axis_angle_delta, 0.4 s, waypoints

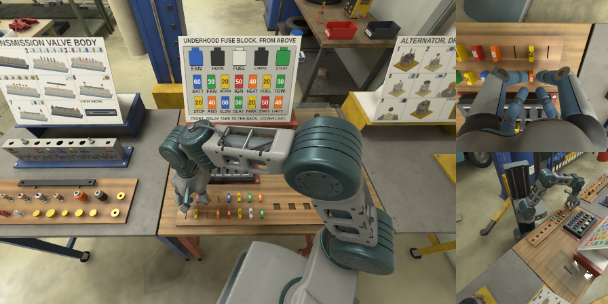R 183 420 67, 0 0 -100, 26 96 0, 28, tips 0 -23 157, 24 0 158, 0 24 158, -24 0 157. Base. Head 29 54. Camera 4 198 675, 51 28 -81, 48 -88 0

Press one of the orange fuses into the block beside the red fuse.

position: 0.1 -0.1 -2.2; rotation: 0.87 -0.41 0.28 0.4; gripper: 2.8; thumb: 0.0 0.0 0.0; index: 0.0 0.0 -0.1; middle: 0.0 0.0 0.0; ring: 0.0 0.0 0.1
base: 0.0 0.0 0.1
